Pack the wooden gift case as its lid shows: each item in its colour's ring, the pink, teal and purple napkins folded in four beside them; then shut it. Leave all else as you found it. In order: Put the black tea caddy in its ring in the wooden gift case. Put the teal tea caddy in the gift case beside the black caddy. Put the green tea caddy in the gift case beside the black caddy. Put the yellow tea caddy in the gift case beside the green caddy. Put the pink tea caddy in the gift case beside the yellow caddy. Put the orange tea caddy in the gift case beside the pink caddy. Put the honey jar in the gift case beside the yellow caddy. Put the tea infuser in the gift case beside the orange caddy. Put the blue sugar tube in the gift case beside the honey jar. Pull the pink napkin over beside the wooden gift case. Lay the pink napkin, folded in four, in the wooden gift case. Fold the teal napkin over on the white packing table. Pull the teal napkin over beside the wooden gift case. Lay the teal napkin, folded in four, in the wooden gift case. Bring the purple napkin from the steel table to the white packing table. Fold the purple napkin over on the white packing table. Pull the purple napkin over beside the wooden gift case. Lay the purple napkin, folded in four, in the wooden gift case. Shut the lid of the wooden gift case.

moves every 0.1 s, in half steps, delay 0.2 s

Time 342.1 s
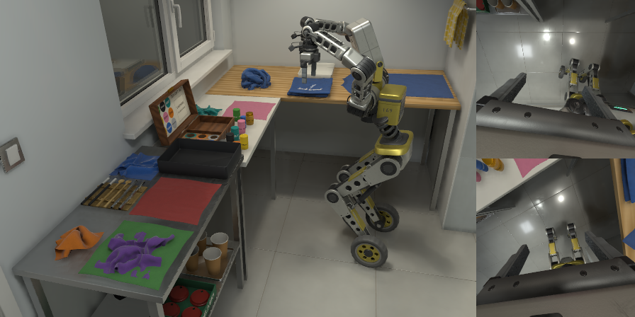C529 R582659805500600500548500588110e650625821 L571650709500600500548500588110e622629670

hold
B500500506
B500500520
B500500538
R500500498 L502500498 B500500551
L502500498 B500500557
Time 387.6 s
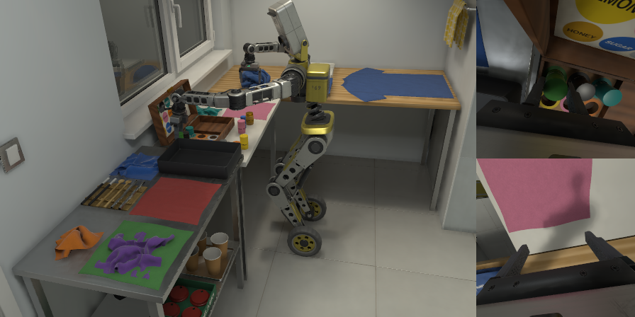C529 R506707884500600500403500526110e572660912 L410720716488599504526500597041e486666695

L500510500
L500510500
L500508500
L500508500
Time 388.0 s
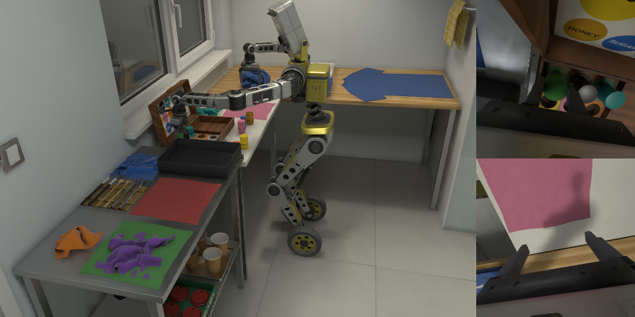C529 R506707884500600500403500526110e572660912 L410722716488599504526500597041e486667695

L500510500
L500510500
L500508500
L500508500
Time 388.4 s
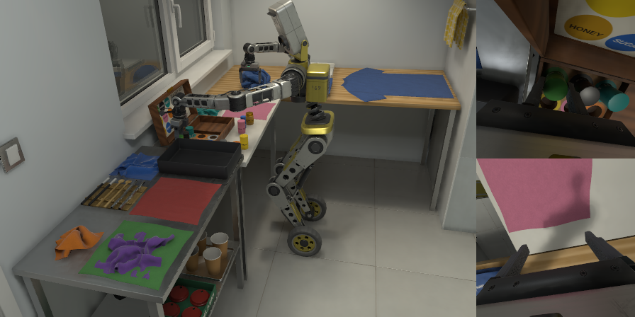C529 R506707884500600500403500526110e572660912 L410724716488599504526500597041e486668696

L500510500
L500510500
L500514500
L500516500
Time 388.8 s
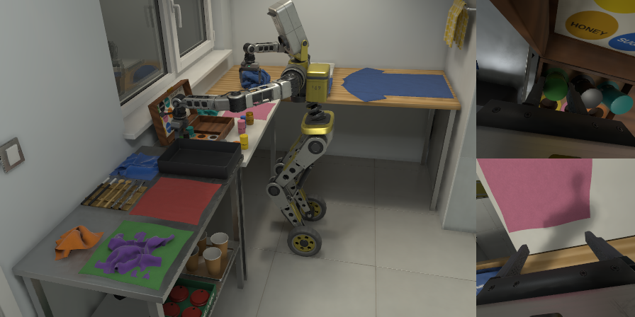C529 R506707884500600500403500526110e572660912 L410725716488599504526500597041e486669696

L500502500
hold
hold
hold
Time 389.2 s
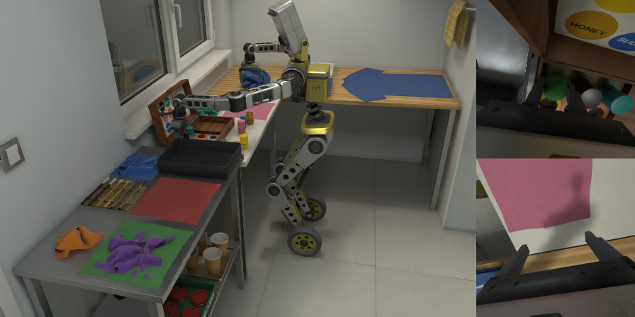C529 R506708884500600500403500526110e572660912 L410725716488599504526500597041e486669696

hold
hold
L500502500500500500510
hold
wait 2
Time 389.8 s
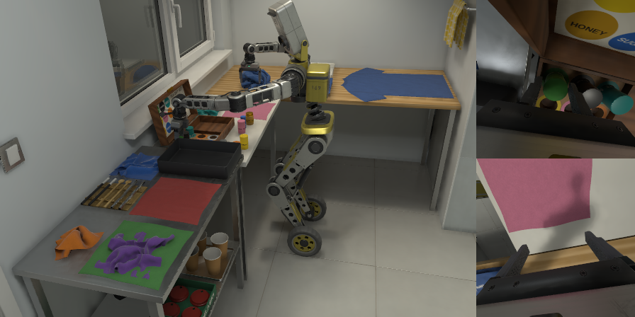C529 R506707884500600500403500526110e572660912 L410726716488599504526500597051e486669696

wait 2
L500496500500500498500
L502488500499500496500
L502476500496500493500
L504466499495500489500
L504460499495500487500
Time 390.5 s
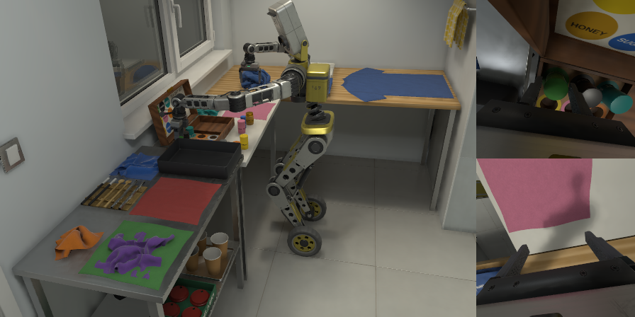C529 R506707884500600500403500526110e572660912 L410724716490599503526500597051e485667697

L502466500497500486500
L502476500498500490500
L502488502
hold
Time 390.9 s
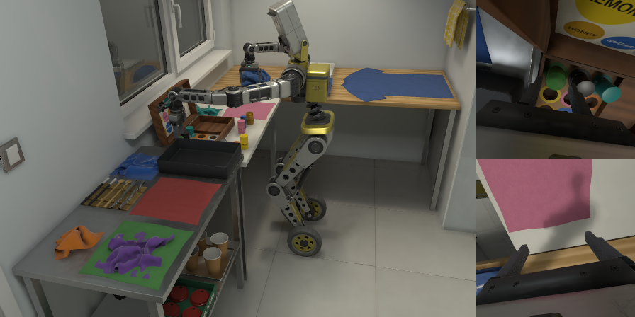C529 R506707884500600500403500526110e572660913 L411716716499600500526500597051e482664704

hold
L504502499
L512502499
L522500499
